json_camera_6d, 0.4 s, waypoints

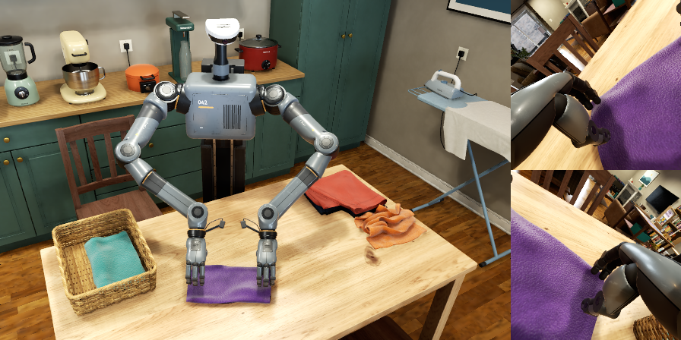R -194 372 1488, -4 90 43, 1 43 -90, 47, tips 17 15 123, 26 78 125, 6 79 125, -15 79 121. L 24 377 1496, -3 90 43, -1 -43 90, 47, tips 17 -15 124, 26 -79 125, 6 -78 125, -15 -78 121. Base. Camera 1915, 3 -85 -53
{"right": {"position": [-0.194, 0.372, 1.488], "rotation": [0.999, 0.033, 0.028, 0.011, 0.430, -0.903], "gripper": 0.047, "thumb": [0.017, 0.015, 0.123], "index": [0.026, 0.078, 0.125], "middle": [0.006, 0.079, 0.125], "ring": [-0.015, 0.079, 0.121]}, "left": {"position": [0.024, 0.377, 1.496], "rotation": [-0.999, -0.025, -0.020, -0.007, -0.430, 0.903], "gripper": 0.047, "thumb": [0.017, -0.015, 0.124], "index": [0.026, -0.079, 0.125], "middle": [0.006, -0.078, 0.125], "ring": [-0.015, -0.078, 0.121]}, "base": [0.000, 0.000, 0.000]}

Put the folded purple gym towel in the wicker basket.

{"right": {"position": [-0.193, 0.385, 1.462], "rotation": [0.999, 0.033, 0.028, 0.007, 0.518, -0.856], "gripper": 0.047, "thumb": [0.017, 0.015, 0.123], "index": [0.026, 0.078, 0.125], "middle": [0.006, 0.079, 0.124], "ring": [-0.015, 0.079, 0.121]}, "left": {"position": [0.024, 0.391, 1.470], "rotation": [-0.999, -0.027, -0.020, -0.004, -0.516, 0.857], "gripper": 0.047, "thumb": [0.017, -0.015, 0.124], "index": [0.026, -0.078, 0.124], "middle": [0.006, -0.078, 0.125], "ring": [-0.015, -0.078, 0.121]}, "base": [0.000, 0.000, 0.000]}
